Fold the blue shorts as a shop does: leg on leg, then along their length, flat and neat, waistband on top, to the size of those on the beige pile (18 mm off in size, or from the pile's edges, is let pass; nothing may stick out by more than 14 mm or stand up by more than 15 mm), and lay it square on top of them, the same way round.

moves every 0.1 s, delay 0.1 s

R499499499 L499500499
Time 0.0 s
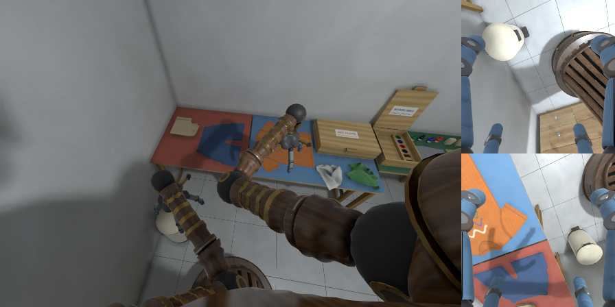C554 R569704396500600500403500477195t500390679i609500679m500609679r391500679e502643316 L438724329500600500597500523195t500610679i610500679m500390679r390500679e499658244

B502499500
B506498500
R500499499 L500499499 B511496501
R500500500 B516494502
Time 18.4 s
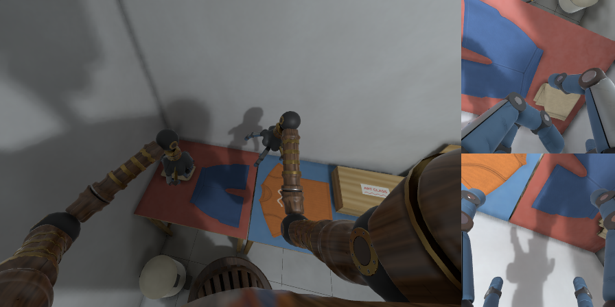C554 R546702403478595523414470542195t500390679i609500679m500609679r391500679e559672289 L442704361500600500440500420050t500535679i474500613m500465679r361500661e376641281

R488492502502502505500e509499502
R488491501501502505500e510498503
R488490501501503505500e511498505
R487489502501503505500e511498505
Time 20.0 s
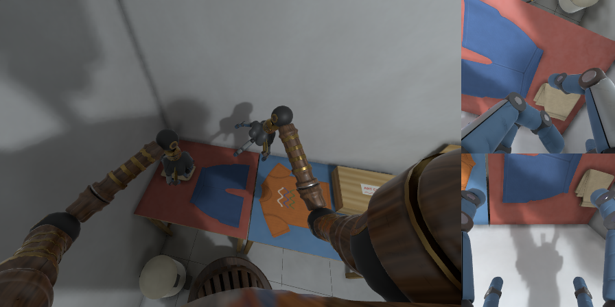C555 R527689402467590527438458566195t500390679i609500679m500609679r391500679e583667293 L442704361500600500440500420050t500535679i474500613m500465679r361500661e376641281

R502504486494508499500e524490506
R503506485494508499500e523489506
R504508484494509499500e523489504
R506510482494509498500e523490503
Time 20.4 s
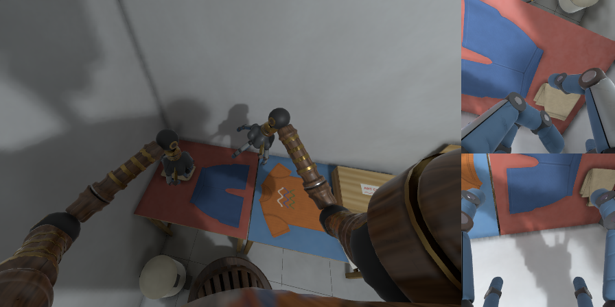C554 R527691396472593524447464577195t500390679i609500679m500609679r391500679e593663294 L442704361500600500440500420050t500535679i474500613m500465679r361500661e375641281

R506511481494508498500e522490503
R507512480493508498500e520490502
R509513480493508498500e519490501
R509514479494508498500e518490499
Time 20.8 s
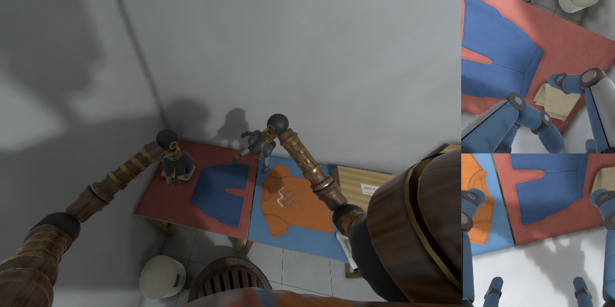C554 R530696388478596519458473587195t500390679i609500679m500609679r391500679e602660293 L442703361500600500440500420050t500535679i474500613m500465679r361500661e375641281

R509513479494507498500e517491499
R510513479494507498500e516491499
R510513479494507497500e514492499
R510512479495506497500e513493499
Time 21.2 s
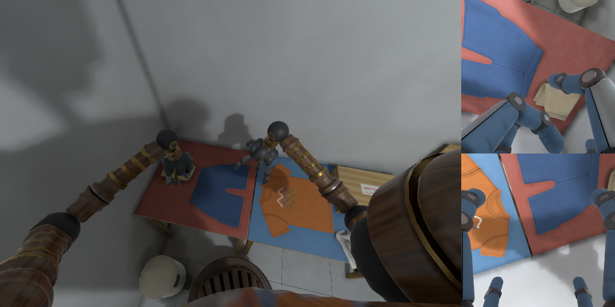C554 R534703379483598513469482593195t500390679i609500679m500609679r391500679e610656290 L442704361500600500440500420050t500535679i474500613m500465679r361500661e375641281

R509512480495506498500e511494498
R508510481495506498500e510494499
R508509483495505498500e508494499
R507509484496504498500e507495499
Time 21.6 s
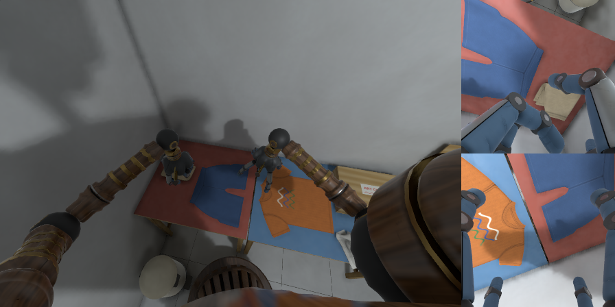C554 R538708371487599507478490597195t500390679i609500679m500609679r391500679e616654288 L442703361500600500440500420050t500535679i474500613m500465679r361500661e375641281

R507508486497504498500e507496499
R505506488497504499500e505497500
R504504489497503499500e503498500
R504503491498502499500e502498501
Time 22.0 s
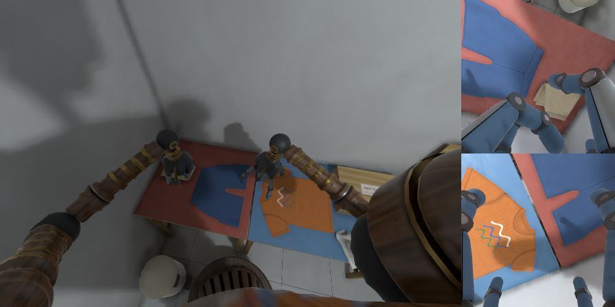C554 R542712365490599503484495599195t500390679i609500679m500609679r391500679e619652286 L442704361500600500440500420050t500535679i474500613m500465679r361500661e375641281

R503502494499501499500e502498501
R501501496e500499502
hold
hold
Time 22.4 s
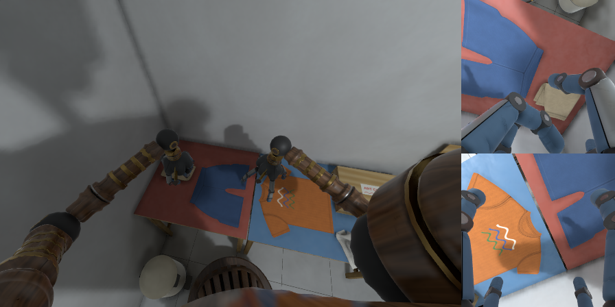C554 R543714362491600502486497599195t500390679i609500679m500609679r391500679e621651285 L442704361500600500440500420050t500535679i474500613m500465679r361500661e375641281

hold
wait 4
R499499499t500501499i496500500m500496500r487500493
Rt500525507i482500505m500482505r486500493
Rt500528508i482500505m500482505r486500493
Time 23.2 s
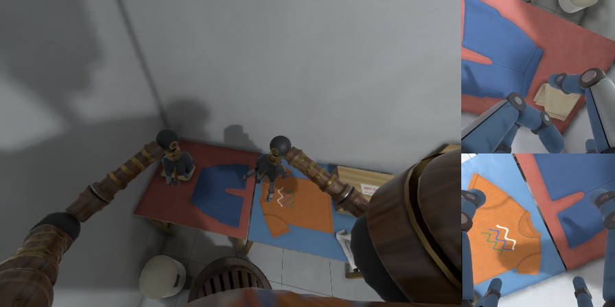C554 R543714362491600501486497599195t500392679i606500679m500606679r384500676e621651285 L442704361500600500440500420050t500535679i474500613m500465679r361500661e375641281

Rt500528506i482500504m500482504r486500492
Rt500529503i482500503m500482503r488500492
Rt500529501i482500502m500482502r490500492
Rt500528499i482500501m500482501r492500493
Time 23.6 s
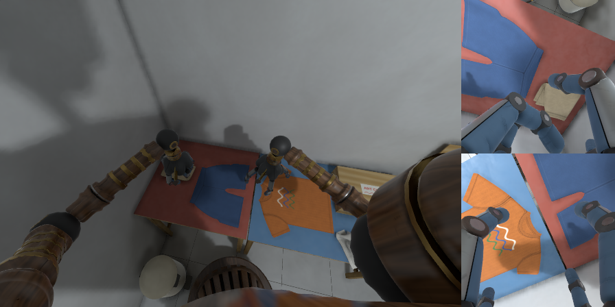C554 R543714362491600501486497599131t500433688i583500685m500583685r368500667e621651285 L442704361500600500440500420050t500535679i474500613m500465679r361500661e375641281

Rt500519497i482500500m500482500
Rt500513497i482500499m500482499
Rt500509496i482500498m500482498
Rt500509495i482500497m500482497
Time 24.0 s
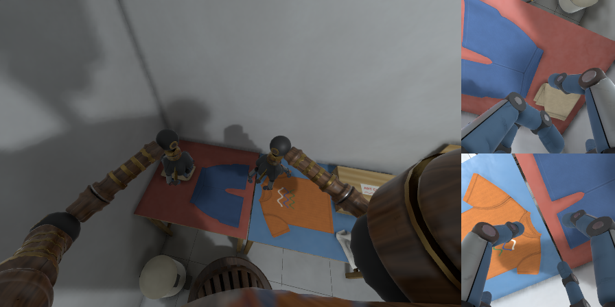C554 R543714362491600501486497599083t500458685i560500685m500560685r364500662e621651285 L442704361500600500440500420050t500535679i474500613m500465679r361500661e375641281

Rt500508495i482500497m500482497
R498499497i483500496m500483496
R491497490i483500495m500486497
R483496482500499499500i483500494m500491497
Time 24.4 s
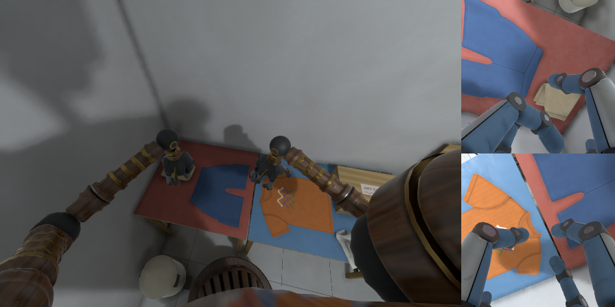C554 R542714362491600501486497599052t500467679i538500681m500539681r364500662e621651285 L442704361500600500440500420050t500535679i474500613m500465679r361500661e375641281

R476494475500499498500i484500494
R472493472500498497500i484500493
R469493469499498497500i485500492
R467493467499498498500i485500491
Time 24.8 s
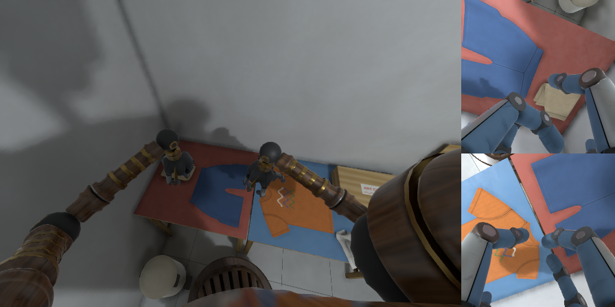C554 R531711351494600501484498599046t500467679i518500673m500533679r364500662e617654285 L442704361500600500440500420050t500535679i474500613m500465679r361500661e375641281

R466492466499498498500i486500490
R467492467499498498500i487500490e484504516
R469493468500497498500i487500489e491494529
R472494471500497498500i488500489e493489536 L500499499
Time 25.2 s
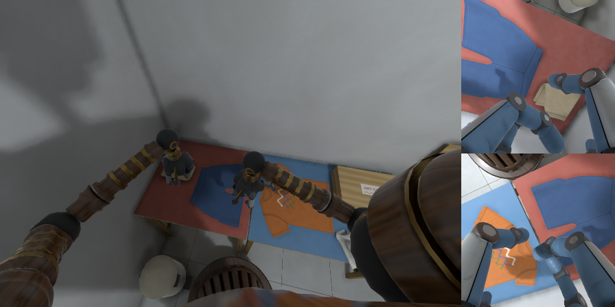C554 R517708337497600500481499598046t500467679i501500661m500533679r364500662e611657289 L442704361500600500440500420050t500535679i474500613m500465679r361500661e376641281

R475495475499498498500i489500488e490490533
R480495480i489500488e489493527
R489497487i490500487e494496515
Ri491500487
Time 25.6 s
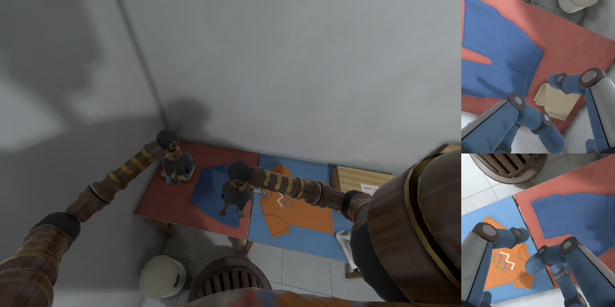C554 R507706327500600500478500598046t500467679i487500646m500532679r364500662e607652303 L442704361500600500440500420050t500535679i474500613m500465679r361500661e376641281

Ri492500487
Ri492500486
Ri493500486
Ri495500488
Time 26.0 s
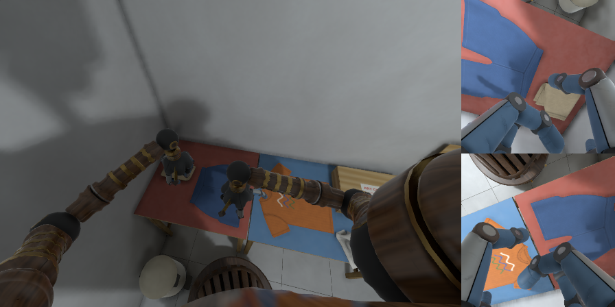C554 R507706327500600500478500598046t500467679i477500630m500532679r364500662e607652304 L442703361500600500440500420050t500535679i474500613m500465679r361500661e375641281

R500500500i498500491
Ri500500493
Ri500500494
Ri501500495
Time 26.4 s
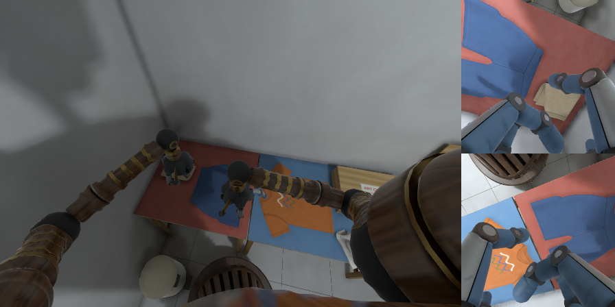C554 R507706327500600500478500598046t500467679i474500618m500532679r364500662e607652304 L442703361500600500440500420050t500535679i474500613m500465679r361500661e376641281

hold
Ri500500498
R500500499 L500500499
R500504499e498504501 L500504499e501504501
R500509499e498510501 L500509498e501509501
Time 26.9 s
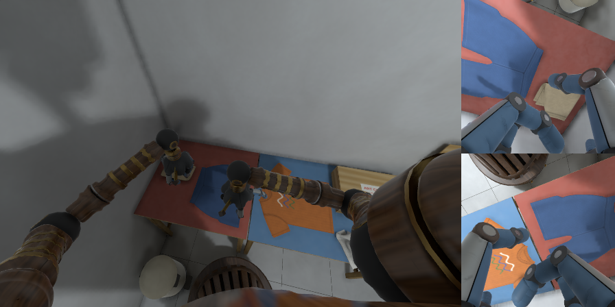C554 R507706327500600500478500598046t500467679i474500613m500532679r364500662e607652304 L442704361500600500440500420050t500535679i474500613m500465679r361500661e376641281

R500513499e498515501 L500513498e501514502
R500517499e498518501 L500516499e501517502
R500521499e499520501 L500520499e501520502
R501524499e499521500 L500524499e502522501
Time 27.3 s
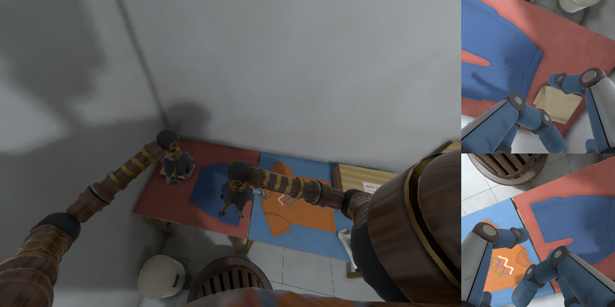C554 R507707327500600500478500598046t500467679i474500613m500532679r364500662e607651304 L442704361500600500440500420050t500535679i474500613m500465679r361500661e376640281

R501525499e499521500 L500525499e502522501
R500522499e499521501 L500522499e501521501
R500519499e498521501 L500519499e501520502
R500519499e498521501 L501519498e501520502
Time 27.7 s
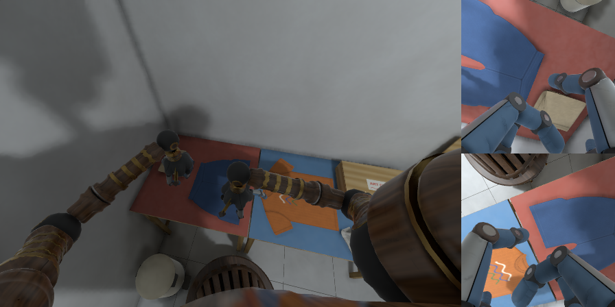C554 R507708327500600500478500598046t500467679i474500613m500532679r364500662e607651303 L442705361500600500440500420050t500535679i474500613m500465679r361500661e376640281

R500520499e498521501 L501520498e501520502
R500521499e498521501 L500521499e501520502
R500519499e498521501 L500519499e501520502
R500519499e498521501 L500519499e501520502
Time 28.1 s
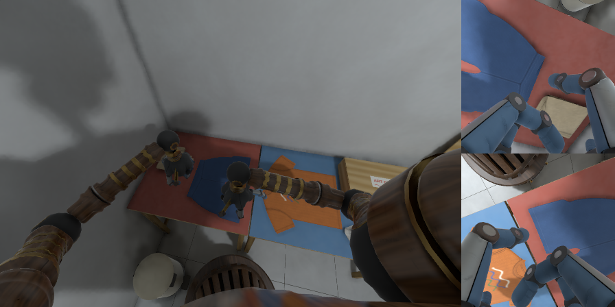C554 R507708327500600500478500598046t500467679i474500613m500532679r364500662e607651304 L442705361500600500440500420050t500535679i474500613m500465679r361500661e376640281

R500521499e499521501 L500520499e501520501
R500520499e499521501 L500520499e501520502
R500519499e499521501 L500520499e501520502
R500520499e499521501 L500520499e501520502
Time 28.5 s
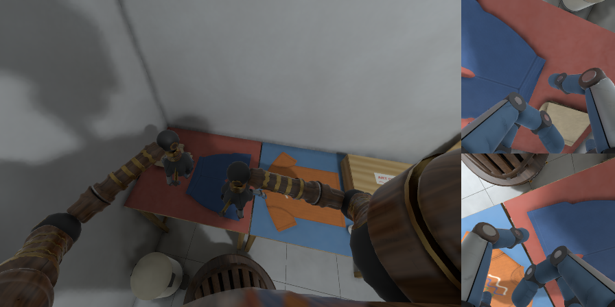C554 R507708327500600500478500598046t500467679i474500613m500532679r364500662e607651304 L442705361500600500440500420050t500535679i474500613m500465679r361500661e376640281

R501521499e499521501 L500520499e501520501
R501520499e499521501 L500520499e501520501
R500519499e498521501 L500519499e501520502
R500520499e498521501 L500519499e501520502
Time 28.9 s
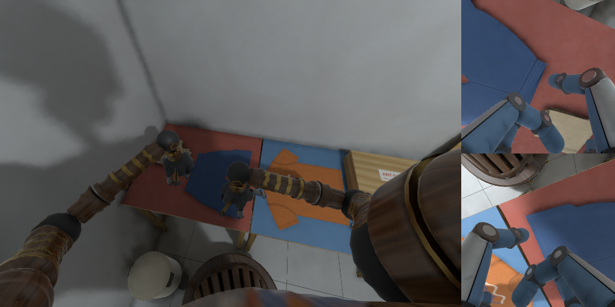C554 R507708327500600500478500598046t500467679i474500613m500532679r364500662e607651304 L442705361500600500440500420050t500535679i474500613m500465679r361500661e376640281

R500520499e498521501 L500520499e501520502
R500520499e498521501 L500520499e501520501
R500519499e498521501 L500519499e501520501
R500519499e498521501 L500518499e501520502
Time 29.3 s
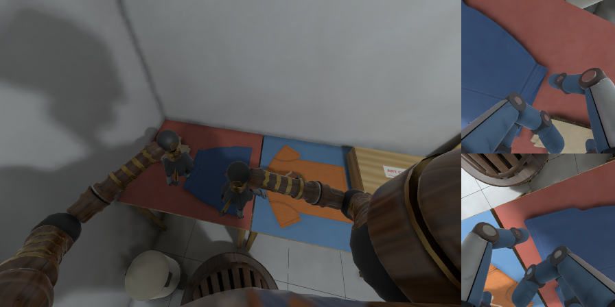C554 R507708327500600500478500598046t500467679i474500613m500532679r364500662e607652304 L442705361500600500440500420050t500535679i474500613m500465679r361500661e376641281

R500517499e498521502 L500517499e500519502
R500513499e498520502 L500513499e500517503
R500509499e498513501 L500508499e500512502
Re498506501 L500504499e501505502
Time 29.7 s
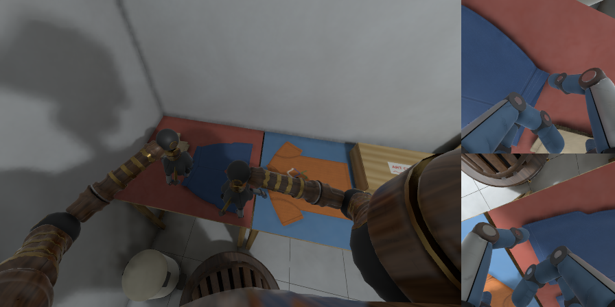C554 R507706327500600500478500598046t500467679i474500613m500532679r364500662e607651304 L442703361500600500440500420050t500535679i474500613m500465679r361500661e376640281

R501501499
hold
hold
R499503499 L501504500500499500500
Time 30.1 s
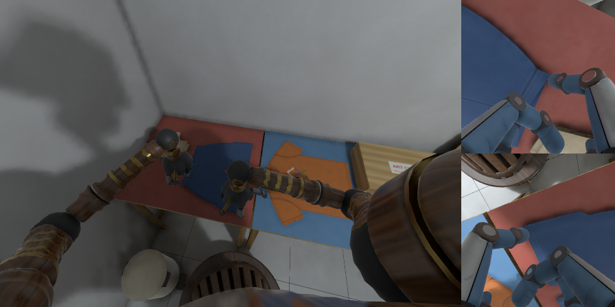C554 R507706327500600500478500598046t500467679i474500613m500532679r364500662e607652304 L442703361500600500440500420050t500535679i474500613m500465679r361500661e376641281

R499507500 L501508501
R499509500 L502511502500498500500
R499510500500499500500 L502513502500497500500
R499511500 L502514502500497500500
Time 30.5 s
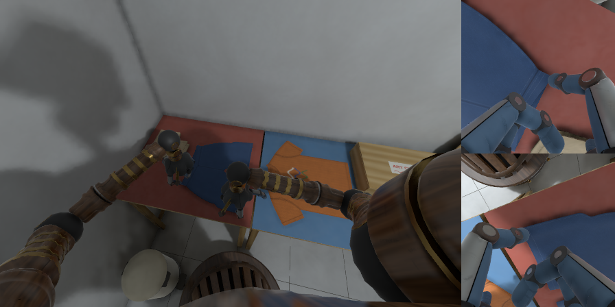C554 R506709327500600500478500598046t500467679i474500613m500532679r364500662e607652304 L443707362500600500442500419050t500535679i474500613m500465679r361500661e377642281

R499512500 L502514502500497500500
R499512500 L502514502
R499511500 L502513502501498500500
R500509500501500499500 L502511502501498500500
